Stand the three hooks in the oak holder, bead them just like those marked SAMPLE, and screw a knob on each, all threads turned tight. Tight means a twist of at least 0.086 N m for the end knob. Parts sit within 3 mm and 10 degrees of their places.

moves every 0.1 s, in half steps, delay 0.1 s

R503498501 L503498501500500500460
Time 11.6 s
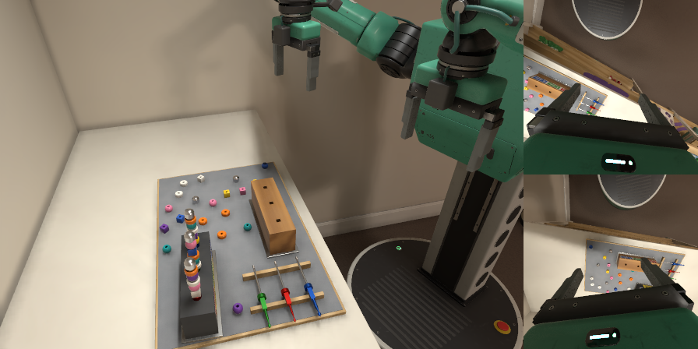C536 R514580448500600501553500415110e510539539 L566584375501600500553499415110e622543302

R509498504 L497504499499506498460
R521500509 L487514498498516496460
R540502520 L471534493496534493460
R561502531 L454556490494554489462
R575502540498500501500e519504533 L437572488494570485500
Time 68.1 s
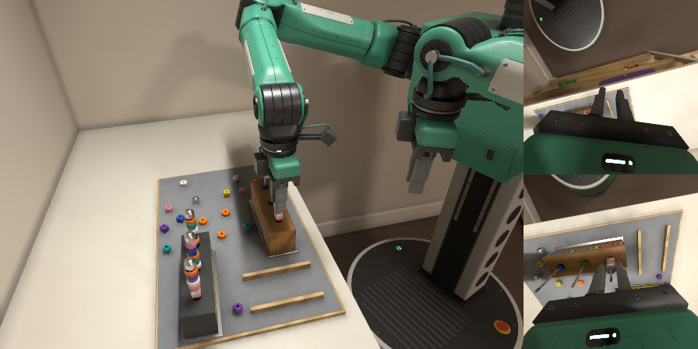C536 R503625393500600500524500403020e496550484 L557597369500600500478500402021e619552300

hold
hold
hold
R501488502
R501472502
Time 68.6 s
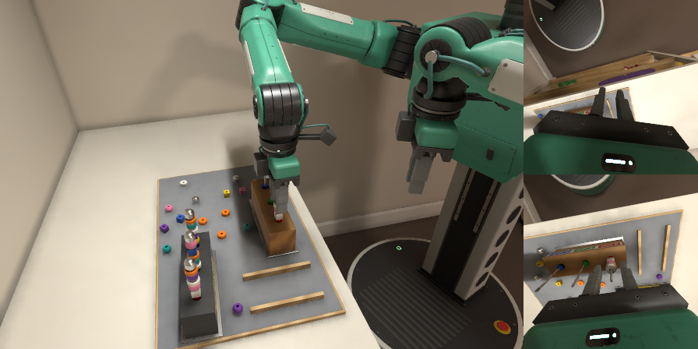C536 R503624393500600500524500403034e496550484 L557597369500600500478500402021e619552300

R502440499
R501404497e514456502
R490418476
R472478438
R457544410
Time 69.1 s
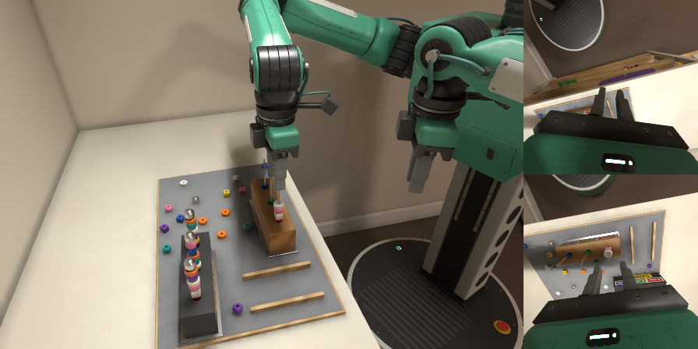C536 R502608389500600500524500403034e498543484 L557596369499600500478500402021e619552300

R451578402
R453590402
R455590406
R456590408
R456588412
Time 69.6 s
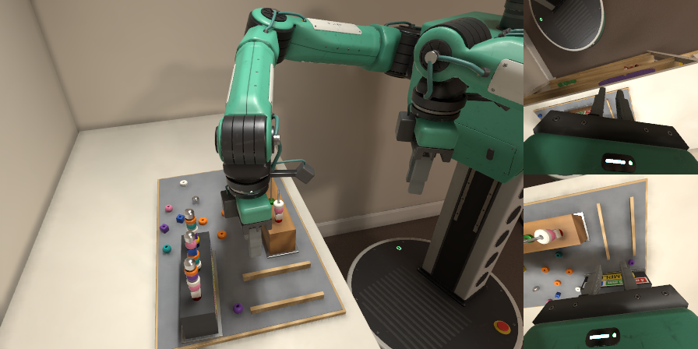C536 R488630361501600501524501403034e502561452 L557597369500600500478500402021e619552300

R466574430
R479556457
R491534482
R496514497
hold
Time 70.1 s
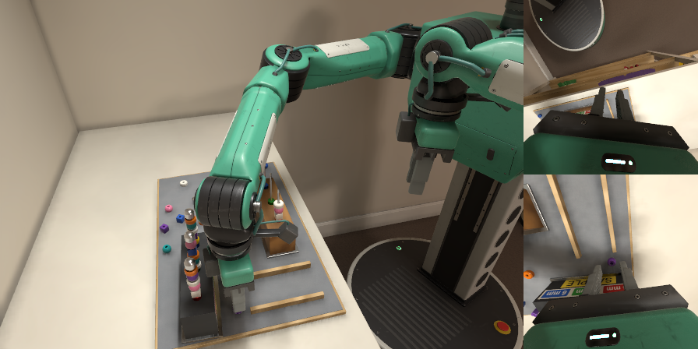C536 R483643351500600500524500403034e508572439 L557597369500600500478500402021e619552300

hold
hold
R501514502
R500528500
R500534500
R501530502
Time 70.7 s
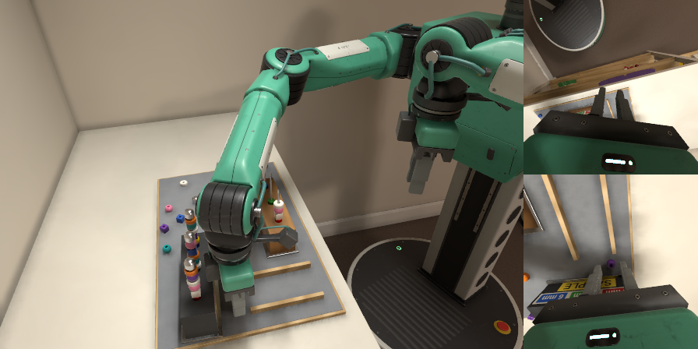C536 R483647350500600500524500403034e508575438 L557597369500600500478500402021e620552300

R501518502
hold
hold
R502498504500500500481
hold
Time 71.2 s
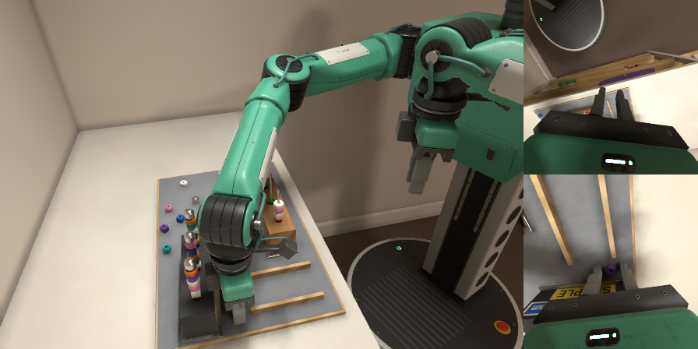C536 R483650350500600500524500403034e508576438 L557597369500600500478500402021e619552300

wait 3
R502498504500500500496
hold
hold
R501498502
R501496502
R502484504e504488495
R504466507e500478500
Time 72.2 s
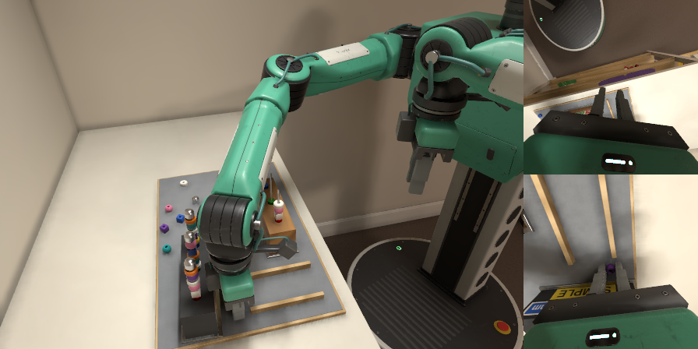C536 R483650350500600500524500403018e508575438 L557597368500600500478500402021e619552300

R510438519
R519420535
R527414560
R538420582
R544424592
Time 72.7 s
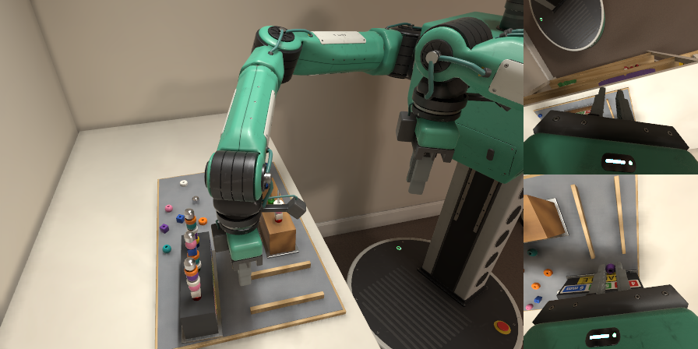C536 R488631362499600500524500403018e502560453 L557597369500600500478500402021e620552300

R547426593
R547424593e485444592
R546426591e492448588
R543432586e497456581
R539440579e501466574
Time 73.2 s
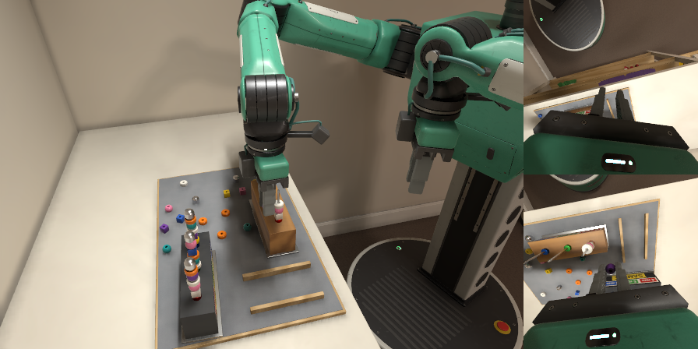C536 R500613385499600500524500403018e498545478 L557597369500600500478500402021e619552300

R526464554e500482547
R517488532e499494528
R507500514
hold
hold
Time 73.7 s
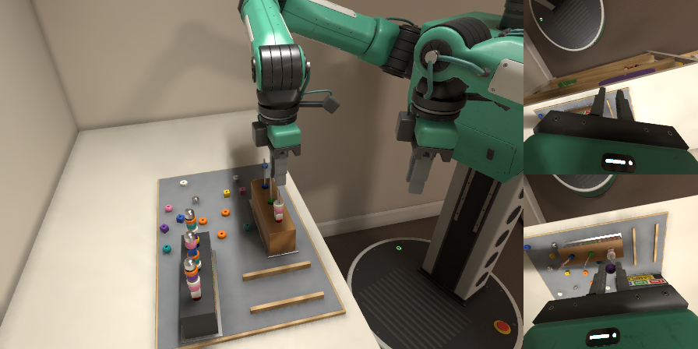C536 R503609393500600501524501403018e498542485 L557597369500600500478500402021e619552300

hold
R502510499
R502522499
R500530500
R500534500
R501546502
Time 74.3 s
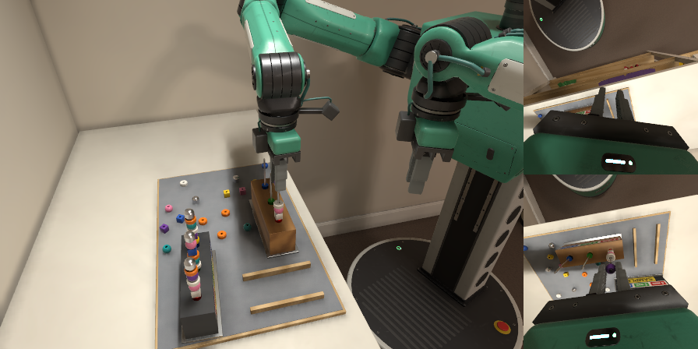C536 R503614393500600501524501403018e497545484 L557597369500600500478500402021e619552300

R503550501
R503534501
R501512502
hold
hold
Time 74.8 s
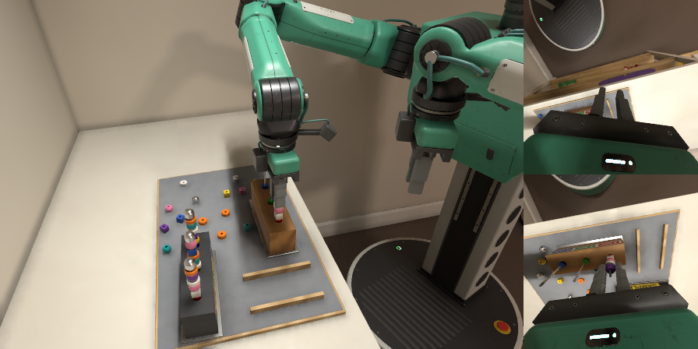C536 R503622393500600501524501403018e496549484 L557597369500600500478500402021e619552300

R503498501500500500514
hold
hold
hold
R501496502
R501484502
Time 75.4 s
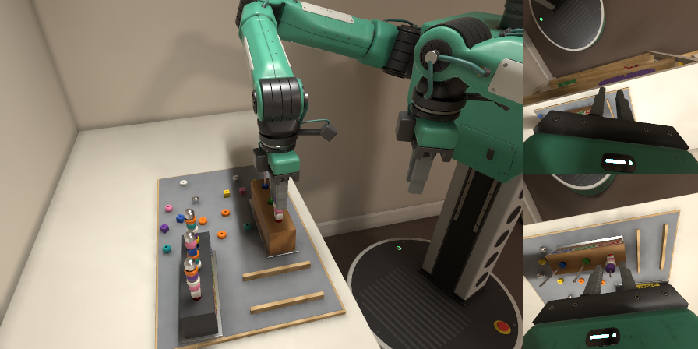C536 R503622393500600501524501403032e496549484 L557597369500600500478500402021e619552300

R497468504498500501504
R481450510e506480511
R458446520500500500500e505480522
R433484531
R416534537
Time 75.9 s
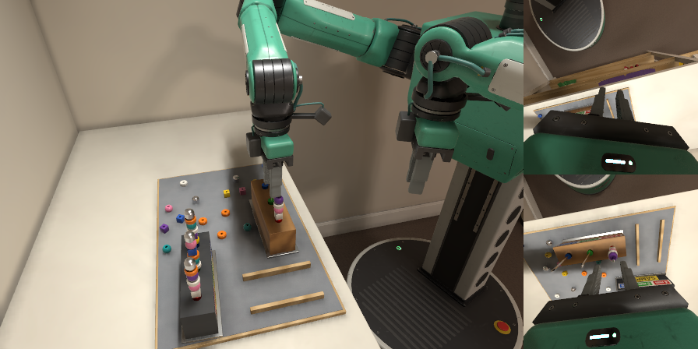C536 R497612395500600500524500403036e496546489 L557597369500600500478500402021e619552300

R406566540
R406574540
R410574540
R412572539e489544510
R419566536e492538502
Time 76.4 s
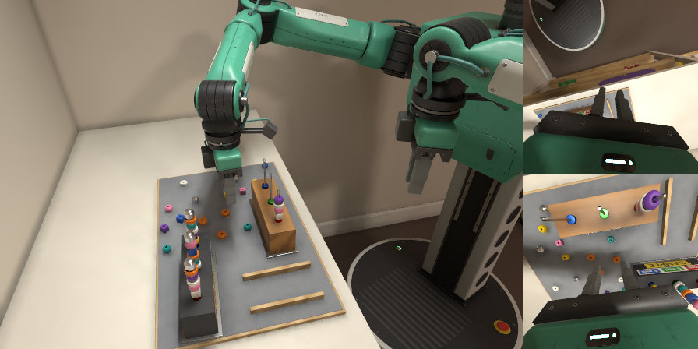C536 R473630405501600500524500403036e493558495 L557597369500600500478500402021e619552300

R428560531
R452548521
R476530510
R493514504
hold
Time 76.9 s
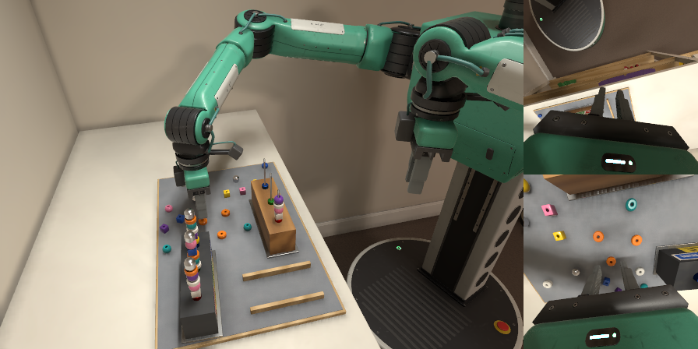C536 R459643410500600500524500403036e492565495 L557597369500600500478500402021e619552300

hold
hold
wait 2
R504496500
hold
hold
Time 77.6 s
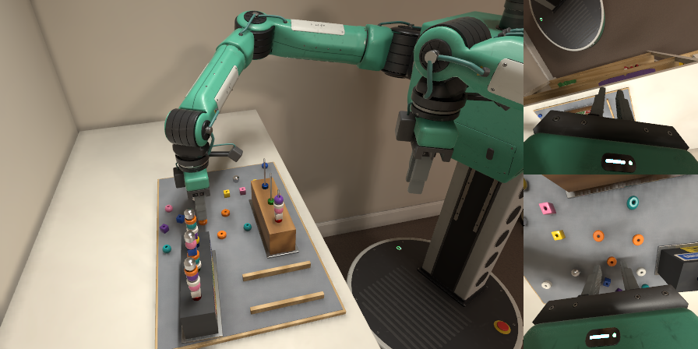C536 R459643410500600500524500403036e492565495 L557597369500600500478500402021e619552300

hold
R502514499
R501528497
R501534497
R502530499
R503520501
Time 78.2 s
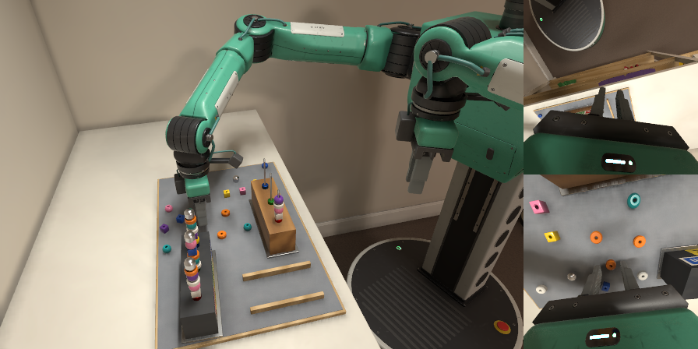C536 R459649410500600500524500403036e491568494 L557597369500600500478500402021e619552300

hold
hold
R503496501500500500480
hold
hold
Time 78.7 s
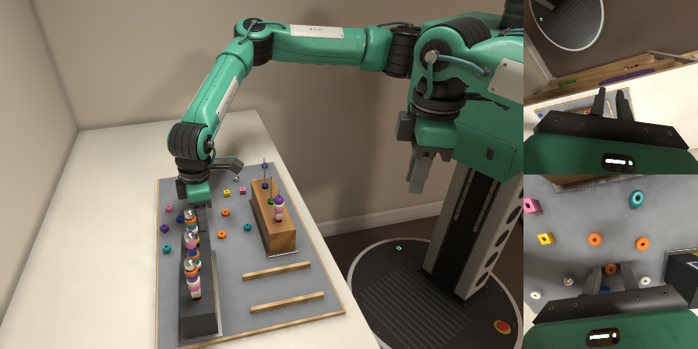C536 R459650410500600500524500403022e491568493 L557597369500600500478500402021e619552300

hold
hold
R503498501500500500495
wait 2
R504484500
R510468497
R532448488
R557434479e505460493
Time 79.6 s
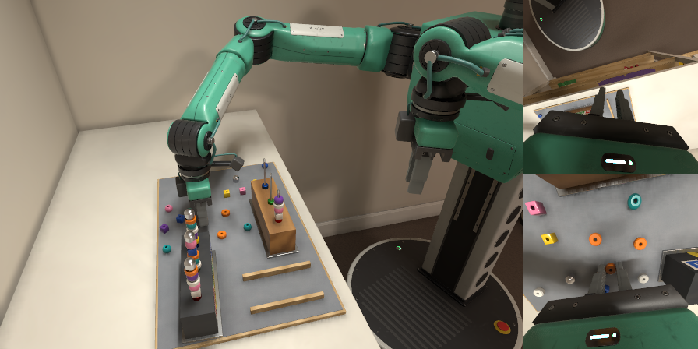C536 R460648409500600500524500403021e491567494 L557597369500600500478500402021e619552300

R575422470
R584416467
R589418467
R587418468
R587418468
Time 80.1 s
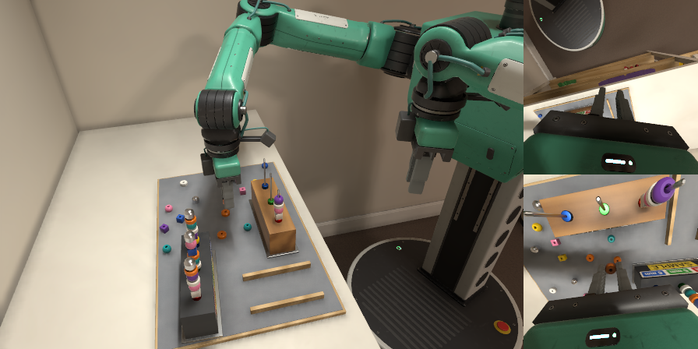C536 R481626402500600500524500403021e494553492 L557597369500600500478500402021e619552300

R589416467499500498500e516450474
R583422468
R572432474
R552460482
R530484489
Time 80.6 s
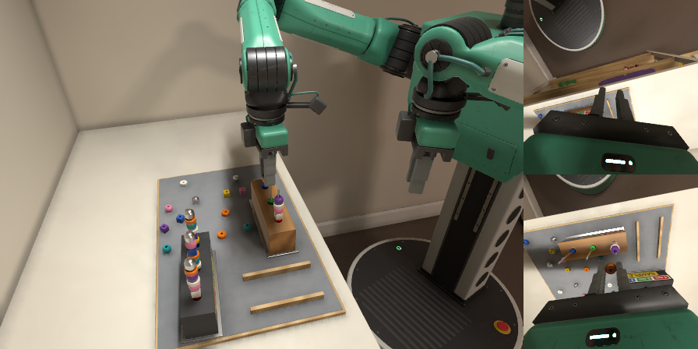C536 R501607394500600500524500403021e498542486 L557597369500600500478500402021e619552300

R512498496
hold
hold
hold
hold
hold
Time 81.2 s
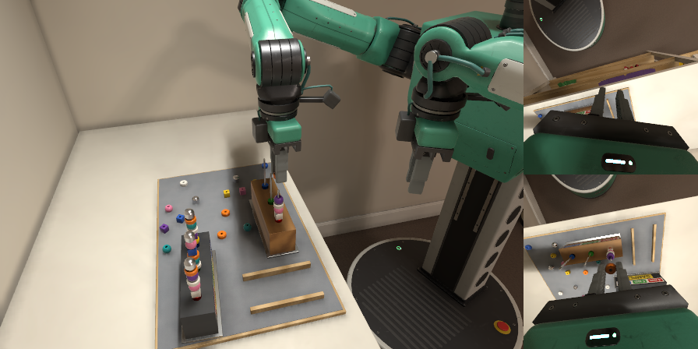C536 R503607393500600500524500403021e498542486 L557597369500600500478500402021e619552300

R501500502
hold
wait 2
R501516502
R503534501
R503542501
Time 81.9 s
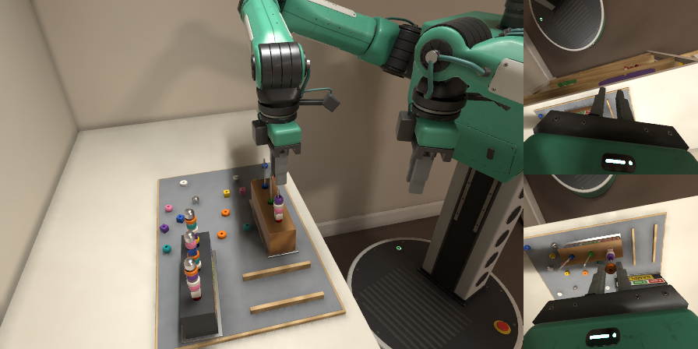C536 R503610393500600500524500403021e497544485 L557597369500600500478500402021e619552300

R501536502
R501528502
R503524501
R503514501
hold
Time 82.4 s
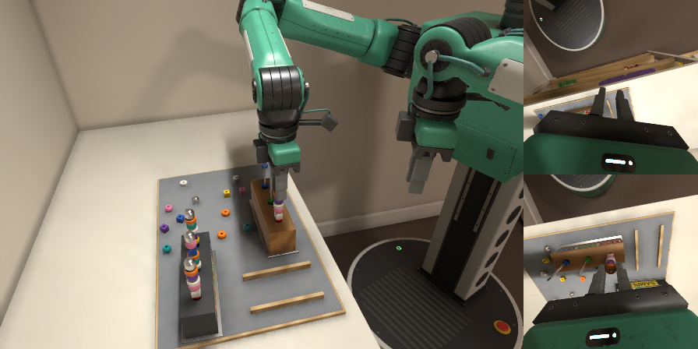C536 R503618393500600500524500403021e496548485 L557597369500600500478500402021e619552300

hold
R501498502500500500513
Re503496496
hold
R503498501
R503496501
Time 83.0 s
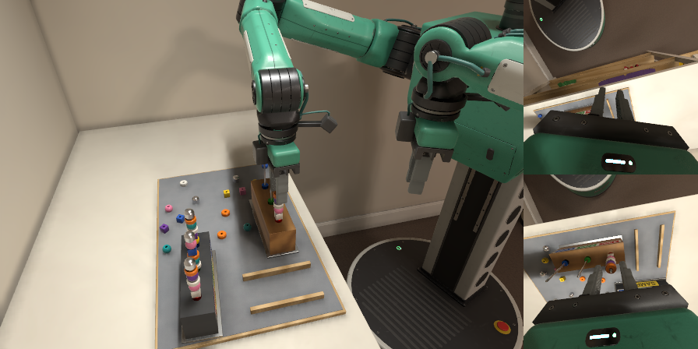C536 R503618393500600500524500403034e496547485 L557597369500600500478500402021e619552300

R501482502
R498464505
R482444521500500500503
R459440542
R434474564
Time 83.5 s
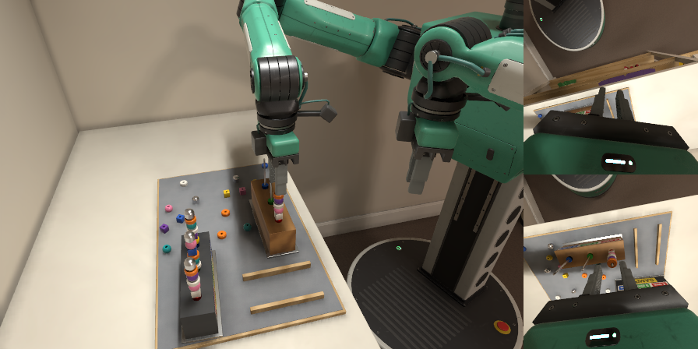C536 R501610395500600500524500403037e497544490 L557597369500600500478500402021e619552300

R417520578e492522567
R410548583e491532565
R412554582501500502500e493536565
R415554583e495540559
R413554584e497540556
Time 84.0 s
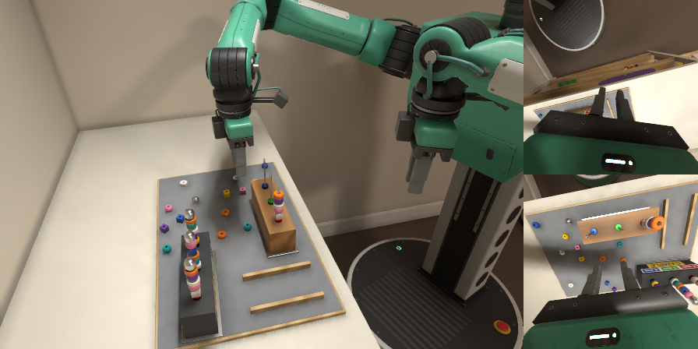C536 R479617415501600500524500403037e495552508 L557597369500600500478500402021e619552300

R412556582e498540548
R413554580e500538543
R412556582e501536536
R414554581e501532529
R419550578
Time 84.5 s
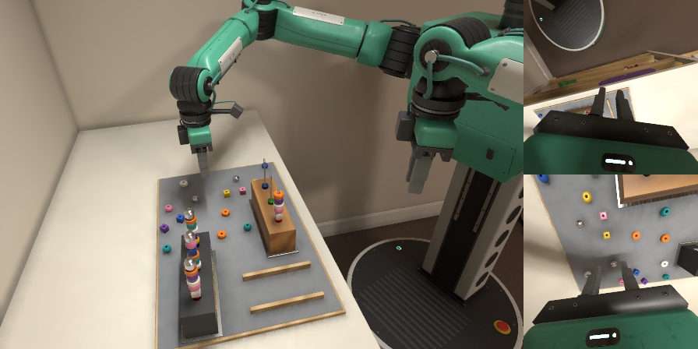C536 R455632436501600500524500403037e495561519 L557597369500600500478500402021e619552300

R428546569
R451540548
R475528525
R491514509
hold
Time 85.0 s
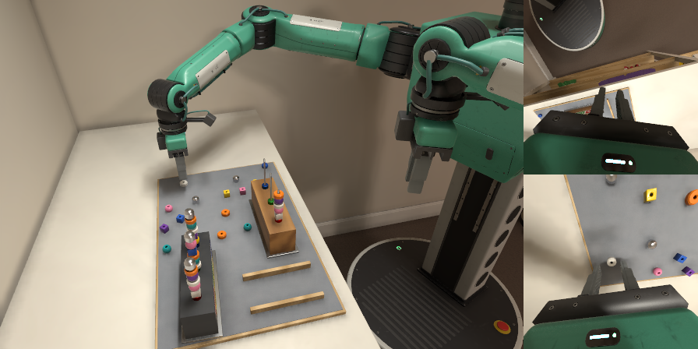C536 R441643449501600500524499403037e495567522 L557597369500600500478500402021e619552300

hold
hold
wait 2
R504496495
hold
hold
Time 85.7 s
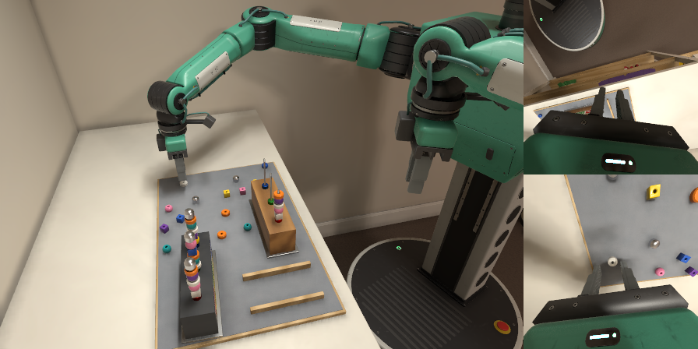C536 R441643449500600500524500403037e495567522 L557597369500600500478500402021e619552300

hold
R503512496
R504526495
R503534496
R502530499
R502518499
